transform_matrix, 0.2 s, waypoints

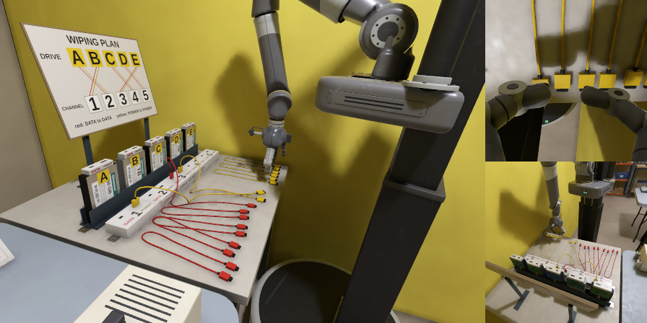R 360 -56 58, 2 -6 -100, 31 -95 6, 30, tips 0 -28 158, 30 125 157, 0 26 160, -30 125 157. Base. Camera -53 755 454, 52 -76 -39, -80 -59 8
matrix: 0.952 0.306 0.021 0.360 0.307 -0.950 -0.057 -0.056 0.003 0.061 -0.998 0.058; gripper: 0.030; thumb: 0.000 -0.028 0.158; index: 0.030 0.125 0.157; middle: 0.000 0.026 0.160; ring: -0.030 0.125 0.157
base: 0.000 0.000 0.000

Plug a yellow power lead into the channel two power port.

matrix: 0.953 0.304 0.021 0.366 0.305 -0.951 -0.059 -0.053 0.002 0.062 -0.998 0.038; ring: -0.030 0.125 0.156
